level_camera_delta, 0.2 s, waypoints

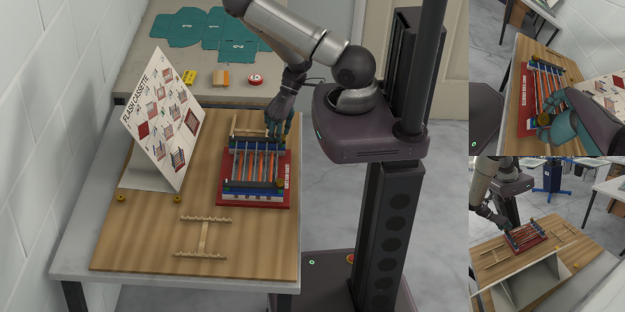R 132 1243 1632, 0 100 0, -58 0 -81, 37, tips 15 21 125, 24 73 125, 6 73 125, -10 40 66, -22 39 60. Base. Camera 1345, -1 63 78, 100 1 0

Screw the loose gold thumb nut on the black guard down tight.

R500501500500461500501t501499499i500500500m500501500r500500500l500500500 B500500500
